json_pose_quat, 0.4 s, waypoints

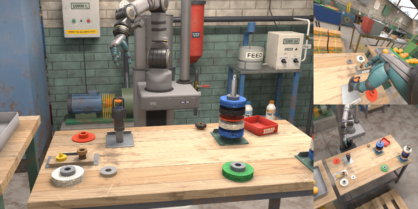R 437 -191 316, 29 27 -92, 69 -72 0, 36, tips 13 6 105, 12 73 105, 5 36 62. Base. Camera 1749 -235 559, -95 13 -30, 13 99 0
{"arm": {"position": [0.437, -0.191, 0.316], "rotation": [0.073, -0.910, -0.364, -0.186], "gripper": 0.036, "thumb": [0.013, 0.006, 0.105], "index": [0.012, 0.073, 0.105], "middle": [0.005, 0.036, 0.062]}, "base": [0.000, 0.000, 0.000]}

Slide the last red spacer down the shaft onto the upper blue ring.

{"arm": {"position": [0.420, -0.292, 0.188], "rotation": [0.038, -0.961, -0.211, -0.176]}}
